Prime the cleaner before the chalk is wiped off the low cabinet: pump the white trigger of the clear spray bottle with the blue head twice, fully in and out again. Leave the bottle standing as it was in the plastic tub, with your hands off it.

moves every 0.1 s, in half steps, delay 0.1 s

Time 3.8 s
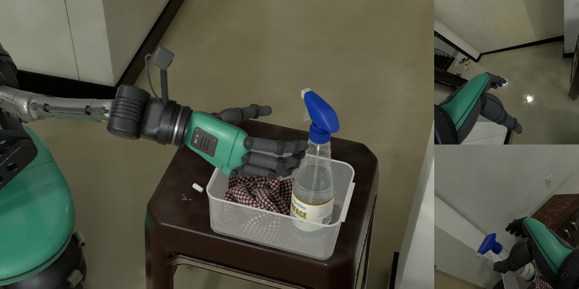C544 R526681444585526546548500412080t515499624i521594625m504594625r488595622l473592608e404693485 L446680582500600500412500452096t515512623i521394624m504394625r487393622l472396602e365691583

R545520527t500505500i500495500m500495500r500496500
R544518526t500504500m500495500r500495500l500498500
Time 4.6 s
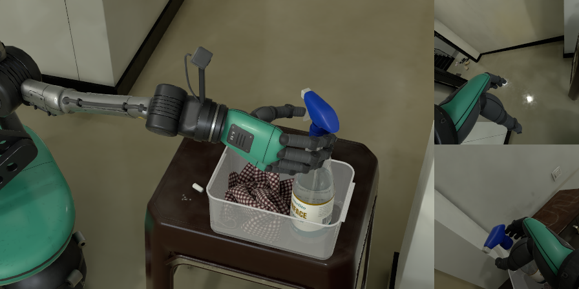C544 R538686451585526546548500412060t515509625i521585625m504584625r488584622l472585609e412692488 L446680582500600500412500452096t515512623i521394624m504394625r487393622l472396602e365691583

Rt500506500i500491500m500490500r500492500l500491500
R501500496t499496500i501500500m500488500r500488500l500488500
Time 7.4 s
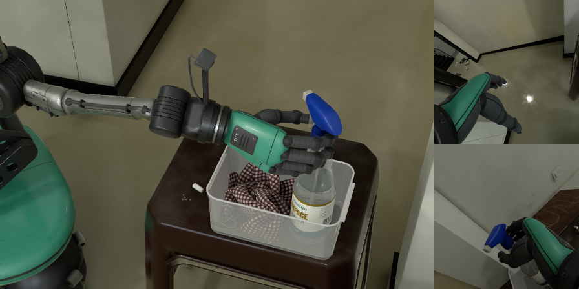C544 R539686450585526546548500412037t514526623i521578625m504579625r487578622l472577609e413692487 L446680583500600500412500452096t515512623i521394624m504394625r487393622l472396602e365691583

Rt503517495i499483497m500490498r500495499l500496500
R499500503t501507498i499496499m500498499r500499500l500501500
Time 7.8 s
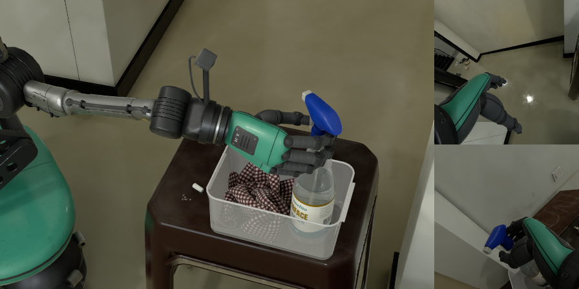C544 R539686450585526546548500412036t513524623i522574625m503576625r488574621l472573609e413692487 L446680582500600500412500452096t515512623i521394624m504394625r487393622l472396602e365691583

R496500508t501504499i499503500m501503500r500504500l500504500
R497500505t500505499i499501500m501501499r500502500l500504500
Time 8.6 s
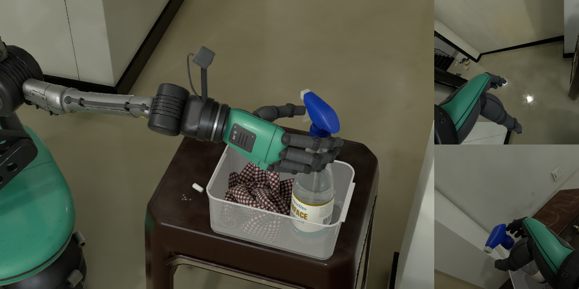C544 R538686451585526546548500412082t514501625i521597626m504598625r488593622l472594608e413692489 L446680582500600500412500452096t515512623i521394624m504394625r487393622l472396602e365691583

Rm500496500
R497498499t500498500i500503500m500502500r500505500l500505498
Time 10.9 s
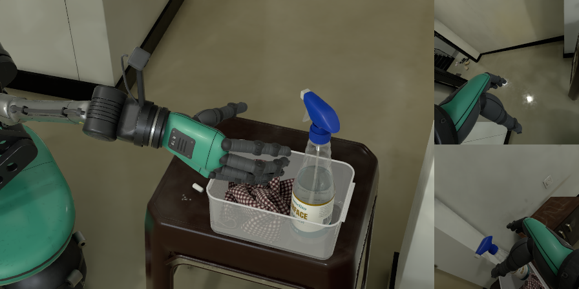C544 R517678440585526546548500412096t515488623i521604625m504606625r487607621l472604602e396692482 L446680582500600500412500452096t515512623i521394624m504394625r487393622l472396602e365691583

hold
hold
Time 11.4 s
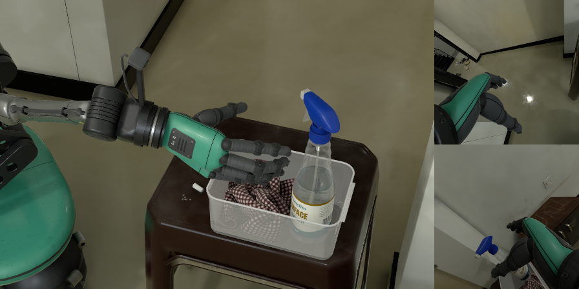C544 R517678440585526546548500412096t515488623i521604625m504606625r487607621l472604602e396692482 L446680582500600500412500452096t515512623i521394624m504394625r487393622l472396602e365691583

hold
hold
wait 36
done
